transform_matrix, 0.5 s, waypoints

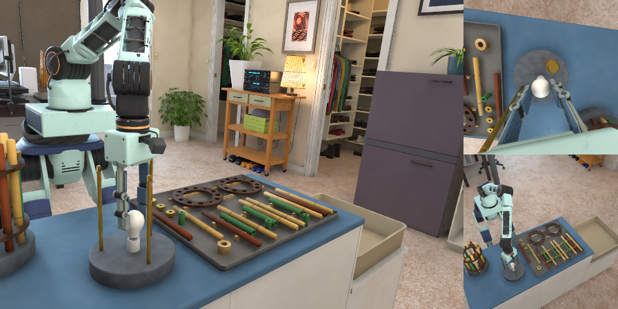R 629 -67 817, 0 0 -100, 37 -93 0, 44. Base. Camera 1232 -363 1131, -71 66 -25, 67 74 7
matrix: 0.930 0.369 0.004 0.629 0.369 -0.930 0.004 -0.067 0.006 -0.002 -1.000 0.817; gripper: 0.044
base: 0.000 0.000 0.000

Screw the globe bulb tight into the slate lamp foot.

matrix: 0.843 0.538 0.009 0.629 0.538 -0.843 0.012 -0.065 0.014 -0.005 -1.000 0.818; gripper: 0.053
